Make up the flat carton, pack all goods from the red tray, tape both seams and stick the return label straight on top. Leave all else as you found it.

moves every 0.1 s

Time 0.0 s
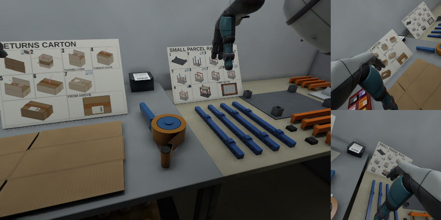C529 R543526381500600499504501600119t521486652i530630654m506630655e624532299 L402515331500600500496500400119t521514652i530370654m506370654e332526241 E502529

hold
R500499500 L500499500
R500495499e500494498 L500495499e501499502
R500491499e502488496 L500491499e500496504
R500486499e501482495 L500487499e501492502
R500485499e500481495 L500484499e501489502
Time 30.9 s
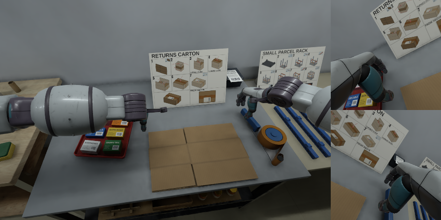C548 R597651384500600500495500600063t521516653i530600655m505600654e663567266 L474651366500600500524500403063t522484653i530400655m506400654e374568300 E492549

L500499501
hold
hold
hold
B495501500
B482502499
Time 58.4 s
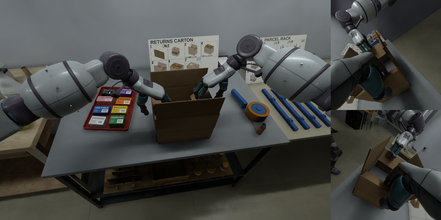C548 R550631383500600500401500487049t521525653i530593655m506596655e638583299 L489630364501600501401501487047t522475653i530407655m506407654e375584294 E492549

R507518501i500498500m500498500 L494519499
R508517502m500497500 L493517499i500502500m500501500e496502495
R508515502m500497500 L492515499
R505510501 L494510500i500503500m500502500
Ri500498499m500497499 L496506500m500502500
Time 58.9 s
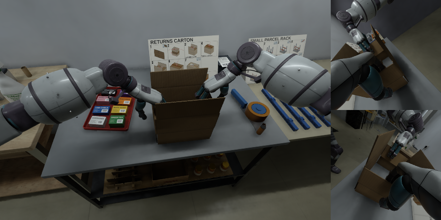C548 R552637383500600500401500487048t521525653i530592655m506593655e638585297 L486636363501600501401501487047t522475653i530407655m506408655e373586291 E492549

Ri500498499 Li500503500
Li500503499
R502501501i500498500
Lm500502499
L499501500
Rt500502500i501500500 Lt500502500i499501500m500500499
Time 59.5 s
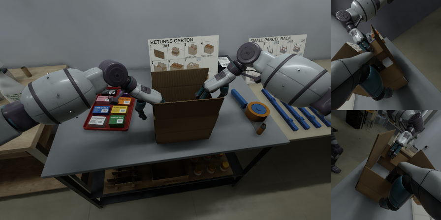C548 R552637383500600500401500487047t521524653i530592654m506592655e638585297 L486637363500600501401501487046t522475653i530409654m506409654e373586291 E492549

Rt500505500i500501500m500499500 Lt500505500i499496500m500495500
Rt500505500 Lt500509500i499491500m500491500
Rt500505500 Lt500510500i500487500m500487500
Rt500504500m500499500 Lt500510500i500487500m500486500
Rt500504500 Li500490500m500490500
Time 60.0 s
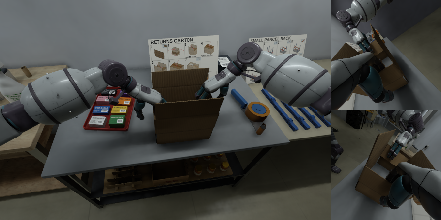C548 R552637383500600500401500487041t522531653i530593654m506592655e638585297 L486637363500600501401501487072t521486654i529394654m506394654e373586291 E492549

Rt500504500 Lm500494500
Rt500504500 Li501499500m500498500
Rt500503500 Li501501500m500501500
Rt500503500 Li501503500m500503500
Rt500503500 Li500504500m500504500
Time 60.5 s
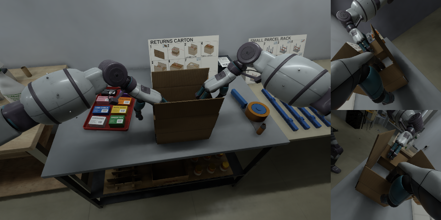C548 R552637383500600500401500487036t522537653i530593654m506592655e638585297 L486637363501600500401501487080t521490653i530390654m506389654e373586291 E492549

Rt499503500 Li500504500m500505500
Rt499503500 Li500505500m500505500
Rt500503500 Lm500505500
Rt500503500 Li500504500
Rt500503500i500500501 Li500503500m500504500
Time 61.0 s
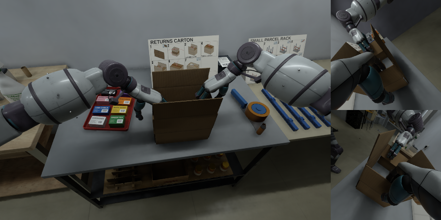C548 R552637383500600500401500487031t521541653i530594655m506592655e638585297 L486637363500600500401500487076t521490653i530394654m506393654e373586291 E492549

Rt500503500i500500501 Lm500504500
Rt500503500i500499500 Lm500504500
Rt500503500
Rt500503500
Rt500503500i500499500 Li500501501
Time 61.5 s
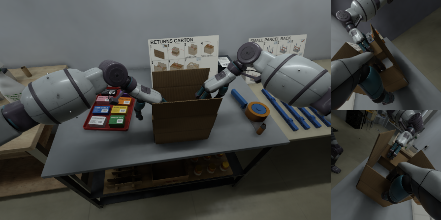C548 R552637383500600500401500487027t522546653i530594655m506592655e638585297 L486637363500600500401500487075t521490653i530395654m506394655e373586291 E492549

Rt500503500
Rt500503500
Rt500504500
Rt500502500
Rt500505498i500494499m500497499 Li500500499
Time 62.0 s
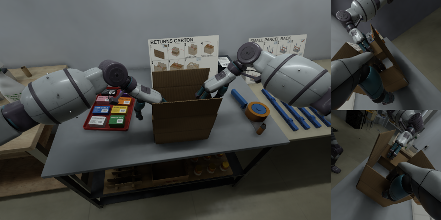C548 R552637383500600500401500487023t522551653i530594655m506592655e638585297 L486637363500600500401500487074t521490653i530396655m506394655e373586291 E492549

Rt501513494i500487498m500493498
Rt502522489i500481496m500490497
Rt503522490i500482496m500491498 Li500499500
Rt503516493
Ri499486496
Ri499485496m500494498 Lm499500500
hold
Rt503516493 Lm500499500
